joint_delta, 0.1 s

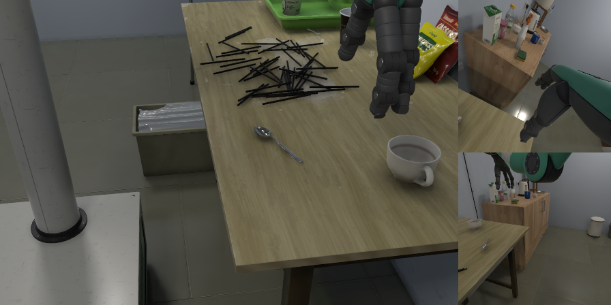R joints -64 36 84 -33 -100 53, 471 576 1017, 0 0 -100, 100 0 0, 119, tips 21 -14 152, 30 130 154, 6 130 155. Camera 965 336 1255, -82 12 -56, 15 99 0

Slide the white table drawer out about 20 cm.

R511476528528494512485t500511501i500489501m500488500
